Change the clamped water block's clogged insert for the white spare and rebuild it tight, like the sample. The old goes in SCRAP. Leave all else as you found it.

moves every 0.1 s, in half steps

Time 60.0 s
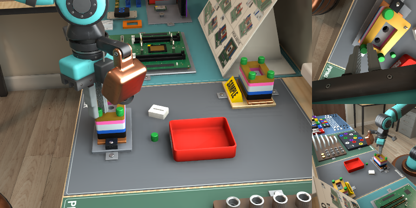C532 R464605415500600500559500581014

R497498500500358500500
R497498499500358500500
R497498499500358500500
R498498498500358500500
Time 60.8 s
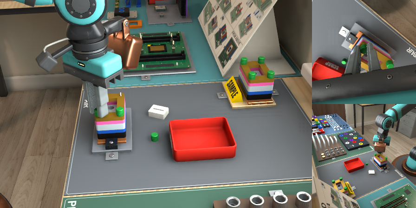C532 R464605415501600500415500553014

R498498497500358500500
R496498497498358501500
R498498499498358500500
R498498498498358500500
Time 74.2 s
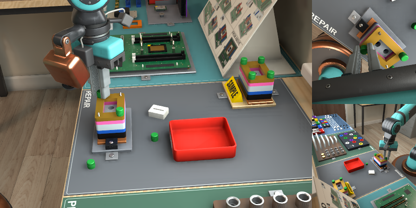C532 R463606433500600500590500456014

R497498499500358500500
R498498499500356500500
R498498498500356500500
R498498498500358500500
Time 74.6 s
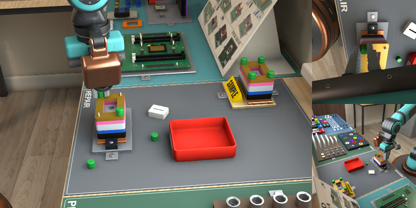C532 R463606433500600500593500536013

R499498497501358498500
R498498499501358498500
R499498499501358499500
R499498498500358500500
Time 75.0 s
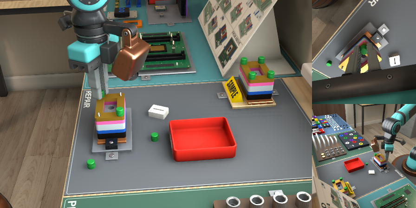C532 R463606433500600500547500588013

R499498498500356500500
R500498500500356500500
R500498500500358500500
R500498500500358500500
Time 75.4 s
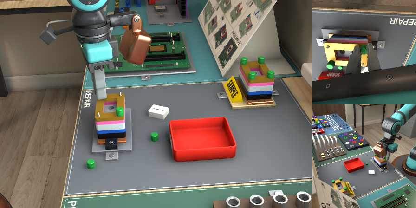C532 R463606433500600500458500591013

R500498500502358501500
R500498500502356501500
R500498500501358499500
R500498500502358499500
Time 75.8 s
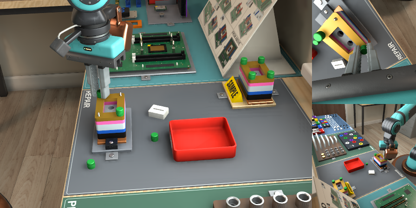C532 R463606433500600500405500531013

R498498501502358499500
R498498500500358500500
R498498500500356500500
R498498499500356500500
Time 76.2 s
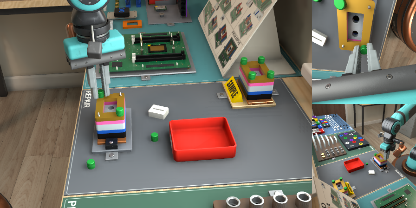C532 R463606433500600500413500452013

R498498499500356500500
R497498500500366500500
R497498500500404500500
R497498499500448500500
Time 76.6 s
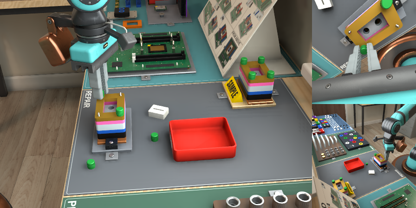C532 R463606433500600500470500405013

R497498499500480500500
hold
hold
hold
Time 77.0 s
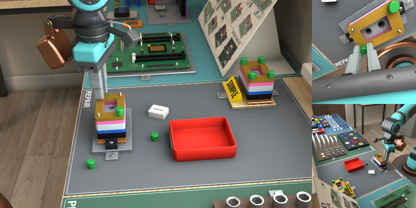C532 R463606433500600500478500402013

R498498500500546500510
R498498500500592500509
R498498501500626500500
R497498499500638500500
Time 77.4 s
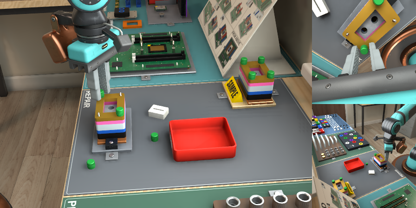C532 R463606433500600500442500418022

R497498500500642500500
R499498499500642500500
R498496499500642500500
R498496499501642498500
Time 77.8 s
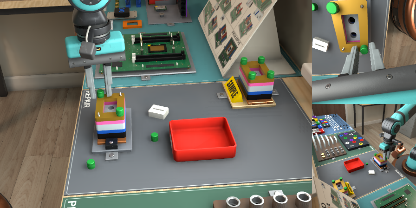C532 R463606433499600500401499486022

R498496500500644498500
R498498498500644498500
R498498499500642500500
R497498499500642500500
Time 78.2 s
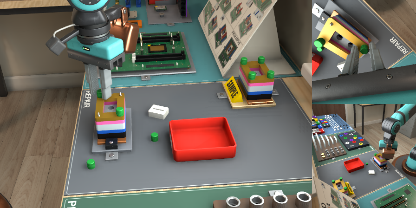C532 R463606433500600500423500563022

R497498500500642500500
R497498500500642500500
R498498499500642500500
R498498499500642500500
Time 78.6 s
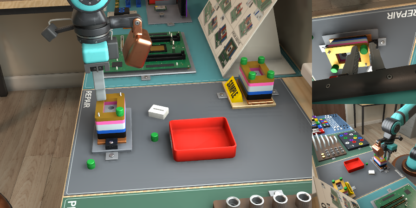C532 R463606433500600500493500600022

R498496500498644500500
R498496498498644500500
R497496499500642500500
R497498499500642500500
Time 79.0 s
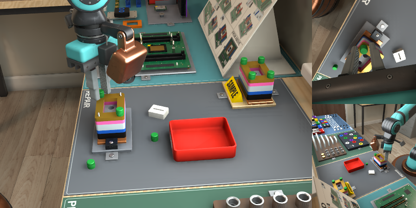C532 R463606433500600500561500579022

R497498500500642500500
R498498499498642499500
R498498499498642499500
R498498500500642500500
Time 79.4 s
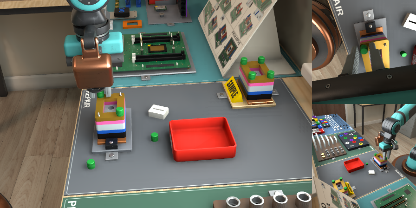C532 R463606433500600500600500499022

R498498500500644500500
R500498500500636500500
R499498498500598500500
hold
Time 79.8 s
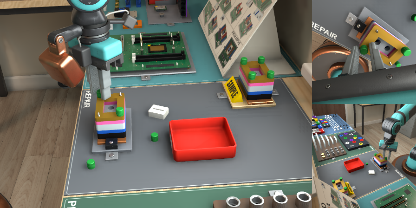C532 R463606433500600500572500431022

hold
R497496500
hold
hold
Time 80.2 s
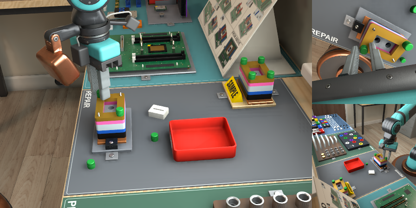C532 R463606433500600500566500425022

R498498499500454500478
R498498499500410500500
R499498499500374500500
R499498498500362500500
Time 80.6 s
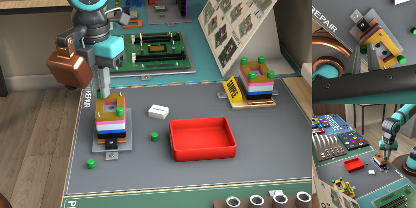C532 R463606433500600500594500465014

R497498499500358500500
R498498499500358500500
R498498498500358500500
R498498500500358500500
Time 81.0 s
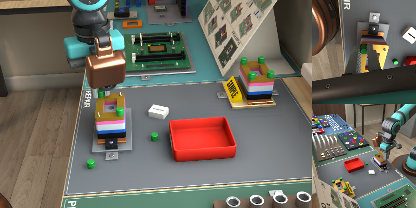C532 R463606433500600500589500545014

R498498499500356500500
R498498499500356500500
R499498499501358499500
R499498498502358499500
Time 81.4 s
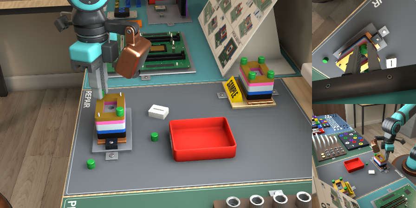C532 R463606433500600500528500596014

R499498498502358499500
R500498500500358500500
R498498500500358500500
R498498500500358500500
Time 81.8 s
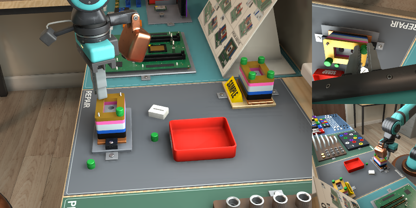C532 R463606433500600500458500591014

R498498499500356500500
R498498499500356500500
R499498499500356500500
R500496500500358500500
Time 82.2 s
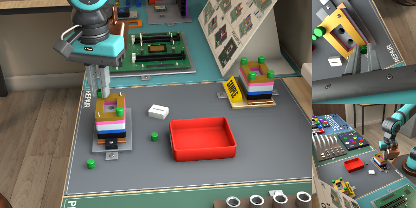C532 R463606433500600500402500521014

R498496501500358500500
R498496500500358500500
R498496500500358500500
R498496499500358500500
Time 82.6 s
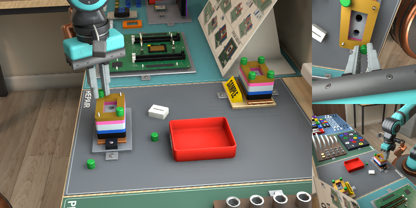C532 R463606433500600500418500443014

R498496499500358500500
R498496499500364500500
R497496500500402500500
hold
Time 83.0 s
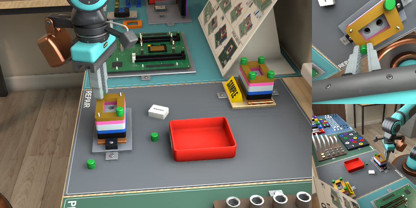C532 R463606433500600500474500404014

hold
hold
R498496499500498500500
hold
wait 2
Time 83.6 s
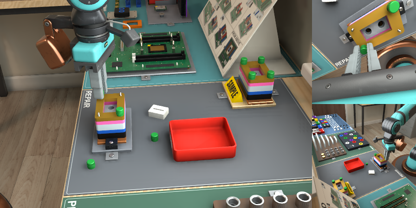C532 R463606433500600500478500402014

R498496500500546500510
R498496500500592500508
R498496499500626500500
R497498499500638500500
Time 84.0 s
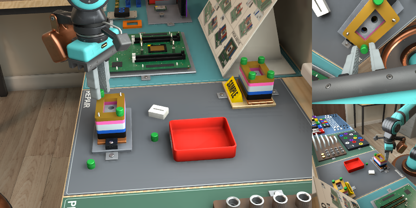C532 R463605433500600500442500418022

R499498498500642500500
R499498499500642500500
R498498499500642500500
R496498499500642500500
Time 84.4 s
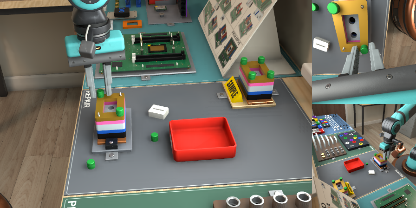C532 R463606433500600500401500486022

R498498500500644500500
R498498500500644498500
R498498501499642498500
R497498499501642497500
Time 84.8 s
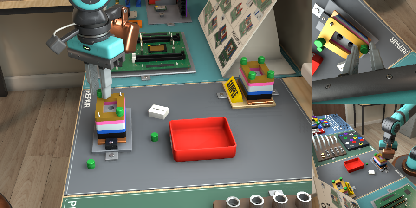C532 R463606433500600500423500563022

R497498500502642499500
R498498499500642500500
R498496499500642500500
R498496499500642500500
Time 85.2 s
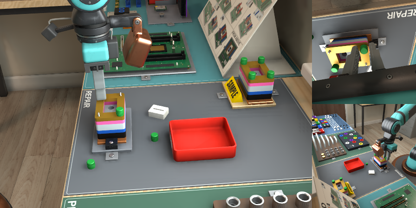C532 R463606433500600500493500600022

R498496500500644500500
R498498498500644500500
R497498499500642500500
R497498499500642500500
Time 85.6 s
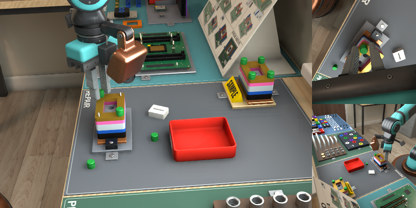C532 R463606433500600500561500579022

R497498500500642500500
R498498499500642500500
R498498499499642502500
R498498500500642500500
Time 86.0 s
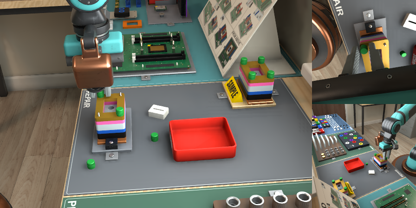C532 R463606433500600500600500499022

R498498500498642500500
R498498500500636500500
R497496499500598500500
hold
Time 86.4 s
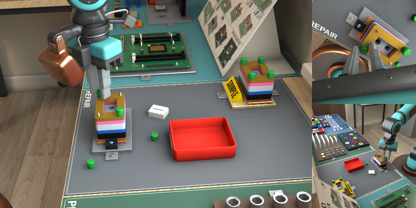C532 R463606433500600500572500431022

R499496499500520500500
hold
hold
hold
